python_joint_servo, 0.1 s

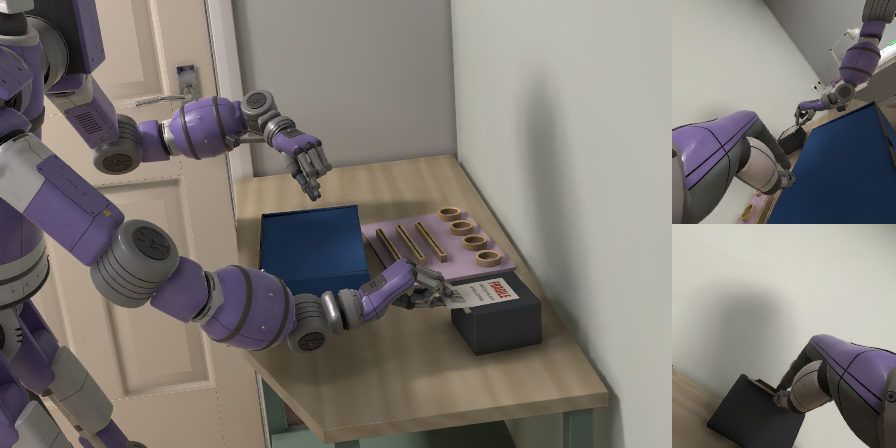R joints 60 16 -79 45 -93 -44 156, 671 -65 80, 84 22 -50, 48 13 87, 0, tips 16 42 124, 17 55 126, 6 43 72, -10 40 63. L joints 17 37 11 95 97 -66 -69, 455 269 140, 33 -40 -85, -49 70 -52, 0, tips 15 -38 124, 16 -56 125, 6 -44 74, -10 -40 66. Torso joints 499. Base. Camera 633 -1491 815, -8 92 -39, 100 4 -9
right.servo_j([1.053, 0.272, -1.386, 0.783, -1.626, -0.764, 2.723])
right.gripper.move(0.000)
right.move_thumb(0.016, 0.042, 0.124)
right.move_index(0.017, 0.055, 0.126)
right.move_middle(0.006, 0.043, 0.072)
right.move_ring(-0.010, 0.040, 0.063)
left.servo_j([0.292, 0.638, 0.184, 1.651, 1.690, -1.149, -1.207])
left.gripper.move(0.000)
left.move_thumb(0.015, -0.038, 0.124)
left.move_index(0.016, -0.056, 0.125)
left.move_middle(0.006, -0.044, 0.074)
left.move_ring(-0.010, -0.040, 0.066)
torso.move(0.499)
base.move(0.000, 0.000, 0.000)

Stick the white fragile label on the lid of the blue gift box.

right.servo_j([1.053, 0.280, -1.382, 0.800, -1.619, -0.757, 2.710])
right.move_thumb(0.016, 0.055, 0.119)
right.move_index(0.019, 0.039, 0.119)
right.move_middle(0.006, 0.043, 0.068)
right.move_ring(-0.010, 0.040, 0.061)
left.servo_j([0.292, 0.638, 0.185, 1.653, 1.690, -1.149, -1.206])
left.move_index(0.016, -0.056, 0.126)
left.move_middle(0.006, -0.044, 0.075)
